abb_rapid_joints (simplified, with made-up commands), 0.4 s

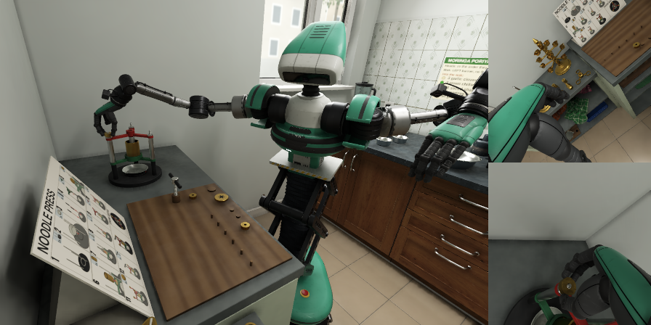R joints 68 71 -35 71 41 -89 52, 520 -652 232, 1 0 -100, 42 -91 1, 23, tips 12 28 124, 24 65 125, 5 68 126, -10 43 56, -22 42 51. L joints 79 123 -48 121 128 -72 -25, 323 412 321, 1 0 -100, -87 50 -1, 96, tips 15 12 123, 21 -106 124, 4 -106 125, -13 -107 122, -28 -104 102. Torso joints 230. Base. Camera 1003 339 539, -77 -51 -39, -57 82 5
T_ROB_R: MoveAbsJ [68.1,71.1,-34.6,71.2,40.9,-89.0,51.8], v10, fine, tool0;
T_ROB_R: g_MoveTo 23.5;
T_ROB_R: Set_thumb [11.9,27.9,123.8];
T_ROB_R: Set_index [24.4,64.7,124.6];
T_ROB_R: Set_middle [5.3,68.0,125.9];
T_ROB_R: Set_ring [-10.1,42.8,55.6];
T_ROB_R: Set_little [-22.0,41.6,50.7];
T_ROB_L: MoveAbsJ [79.3,122.7,-47.7,120.9,128.1,-72.3,-24.7], v10, fine, tool0;
T_ROB_L: g_MoveTo 96.0;
T_ROB_L: Set_thumb [15.1,12.0,123.1];
T_ROB_L: Set_index [21.1,-105.7,124.2];
T_ROB_L: Set_middle [4.0,-106.2,125.3];
T_ROB_L: Set_ring [-12.5,-106.9,121.5];
T_ROB_L: Set_little [-28.1,-104.4,102.2];
Set_torso [230.4];
Set_base [0.0,0.0,0.0];

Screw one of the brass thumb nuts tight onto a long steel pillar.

T_ROB_R: MoveAbsJ [68.3,71.0,-34.7,71.0,40.7,-89.3,51.8], v10, fine, tool0;
T_ROB_R: g_MoveTo 33.7;
T_ROB_R: Set_thumb [13.2,21.9,123.9];
T_ROB_R: Set_index [24.0,70.8,124.8];
T_ROB_R: Set_middle [5.3,72.4,125.8];
T_ROB_R: Set_ring [-10.1,42.3,57.1];
T_ROB_R: Set_little [-21.5,41.3,51.2];
Set_base [-0.1,-0.1,0.0];
